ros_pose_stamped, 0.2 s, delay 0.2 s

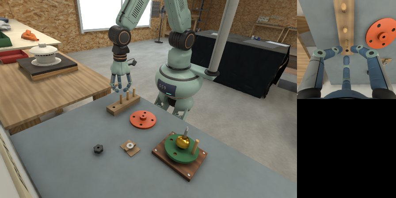R 401 -61 922, -1 0 -100, 52 85 0, 25, tips 0 -20 146, 18 10 147, -18 10 147. Base. Camera 846 460 1312, -67 -51 -55, -65 76 9
pose: {position: {x: 0.4009, y: -0.0608, z: 0.9220}, orientation: {x: -0.272, y: -0.962, z: -0.001, w: 0.003}}
gripper: {position: 0.0248}
thumb: {thumb_x: 0.0000, thumb_y: -0.0205, thumb_z: 0.1464}
index: {index_x: 0.0179, index_y: 0.0101, index_z: 0.1469}
middle: {middle_x: -0.0176, middle_y: 0.0098, middle_z: 0.1466}
base: {forward: 0.0000, left: 0.0000, turn_left: 0.000}

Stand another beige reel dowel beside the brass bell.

pose: {position: {x: 0.4013, y: -0.0601, z: 0.8866}, orientation: {x: -0.272, y: -0.962, z: -0.001, w: 0.003}}
gripper: {position: 0.0246}
index: {index_x: 0.0181, index_y: 0.0101, index_z: 0.1468}
middle: {middle_x: -0.0172, middle_y: 0.0092, middle_z: 0.1460}
base: {forward: -0.0002, left: 0.0000, turn_left: 0.000}
